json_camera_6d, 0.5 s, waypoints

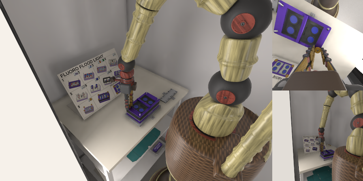R -46 81 937, 0 75 66, -24 64 -73, 23. Base. Camera 775, 0 -75 -66
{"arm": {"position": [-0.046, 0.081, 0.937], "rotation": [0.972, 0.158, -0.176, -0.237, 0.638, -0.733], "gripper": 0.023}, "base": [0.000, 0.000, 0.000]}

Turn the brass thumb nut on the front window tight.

{"arm": {"position": [-0.045, 0.081, 0.936], "rotation": [0.947, 0.207, -0.244, -0.320, 0.620, -0.716], "gripper": 0.033}, "base": [0.000, 0.000, 0.000]}
